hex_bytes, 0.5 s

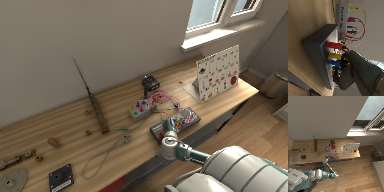R 182 693 369, 69 59 42, -51 -1 86, 0, tips 14 36 105, 18 57 109, 6 45 63, -10 43 56, -22 42 51. Base. Camera 741, 0 75 66, 100 0 0

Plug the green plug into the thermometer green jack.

81F7FE825800800800FFF800800800800800800800800800800800800800800800800800800
